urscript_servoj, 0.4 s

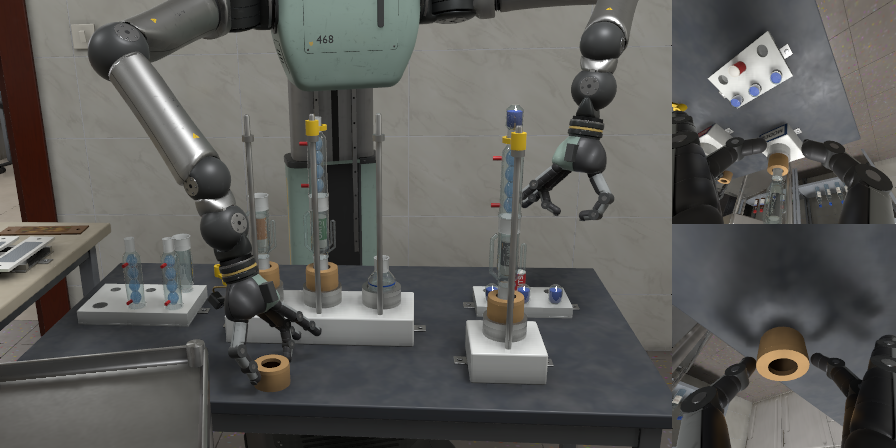R joints 79 42 -123 82 -29 -3 -3, 584 -244 36, 24 24 -94, -69 72 0, 62, tips 0 -41 145, 23 100 131, 0 39 146, -23 103 129. L joints 104 66 -124 112 -54 0 -9, 488 319 203, 14 -20 -97, 80 60 -1, 35, tips 0 27 129, 23 -100 131, 0 -25 130, -23 -102 129. Torso joints 795. Base. Camera 1655 -339 611, -93 18 -31, 20 98 -3
servoj([1.3703, 0.7261, -2.1509, 1.4367, -0.4988, -0.0455, -0.0468]) # right
rq_move(129) # right
set_thumb([0.000, -0.041, 0.145]) # right
set_index([0.023, 0.100, 0.131]) # right
set_middle([0.000, 0.039, 0.146]) # right
set_ring([-0.023, 0.103, 0.129]) # right
servoj([1.8070, 1.1552, -2.1562, 1.9548, -0.9484, 0.0052, -0.1648]) # left
rq_move(184) # left
set_thumb([0.000, 0.027, 0.129]) # left
set_index([0.023, -0.100, 0.131]) # left
set_middle([0.000, -0.025, 0.130]) # left
set_ring([-0.023, -0.102, 0.129]) # left
set_torso([0.795])
set_base([0.000, 0.000, 0.0000])

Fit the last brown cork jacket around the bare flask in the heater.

servoj([1.3611, 0.7197, -2.1502, 1.4239, -0.4915, -0.0444, -0.0498]) # right
rq_move(175) # right
set_thumb([0.000, -0.028, 0.143]) # right
set_middle([0.000, 0.019, 0.142]) # right
set_ring([-0.023, 0.099, 0.132]) # right
set_index([0.023, -0.104, 0.128]) # left
set_middle([0.000, -0.026, 0.131]) # left
set_base([0.000, 0.000, 0.0005])
